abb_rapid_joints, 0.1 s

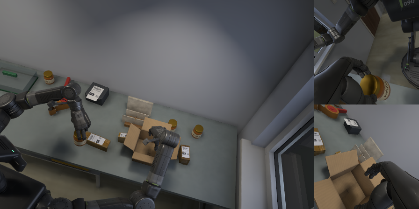R joints 69 56 -28 75 81 -91 -28, 553 -428 230, 0 0 -100, 81 59 0, 74, tips 15 2 125, 24 91 126, 7 91 125, -10 40 66, -21 39 60. L joints 95 7 -67 74 117 -93 -57, 416 -78 261, -1 0 -100, 65 76 -1, 47, tips 15 -15 124, 25 -76 125, 5 -78 125, -10 -43 56, -22 -42 51. Torso joints 242. Base. Camera -146 -506 1387, 63 10 -77, 34 -92 16
T_ROB_R: MoveAbsJ [69.2,56.0,-27.6,74.6,80.7,-90.9,-28.1], vmax, fine, tool0;
T_ROB_R: g_MoveTo 74.0;
T_ROB_R: Set_thumb [15.2,2.4,124.8];
T_ROB_R: Set_index [23.6,91.4,125.6];
T_ROB_R: Set_middle [6.5,91.4,125.1];
T_ROB_R: Set_ring [-9.8,40.1,66.2];
T_ROB_R: Set_little [-21.5,38.9,59.7];
T_ROB_L: MoveAbsJ [95.0,6.9,-67.3,74.4,116.8,-93.0,-56.9], vmax, fine, tool0;
T_ROB_L: g_MoveTo 46.7;
T_ROB_L: Set_thumb [15.3,-15.4,124.5];
T_ROB_L: Set_index [24.9,-76.4,125.2];
T_ROB_L: Set_middle [5.4,-77.7,125.4];
T_ROB_L: Set_ring [-10.0,-42.6,55.9];
T_ROB_L: Set_little [-21.8,-41.6,50.6];
Set_torso [241.9];
Set_base [0.0,0.0,0.0];

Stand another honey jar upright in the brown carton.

T_ROB_R: MoveAbsJ [69.2,55.9,-27.6,74.7,80.7,-90.9,-27.9], vmax, fine, tool0;
T_ROB_R: g_MoveTo 74.4;
T_ROB_R: Set_thumb [15.3,2.2,124.7];
T_ROB_R: Set_index [23.7,91.2,125.5];
T_ROB_R: Set_middle [6.5,91.3,125.3];
T_ROB_R: Set_ring [-9.9,40.4,66.7];
T_ROB_R: Set_little [-21.3,38.9,59.7];
T_ROB_L: MoveAbsJ [95.9,1.6,-67.3,68.3,117.4,-97.3,-63.7], vmax, fine, tool0;
T_ROB_L: g_MoveTo 31.8;
T_ROB_L: Set_thumb [17.3,-51.4,114.5];
T_ROB_L: Set_index [22.5,-59.1,121.4];
T_ROB_L: Set_middle [5.8,-58.2,120.0];
T_ROB_L: Set_ring [-10.1,-42.8,55.8];
T_ROB_L: Set_little [-21.5,-41.6,50.5];
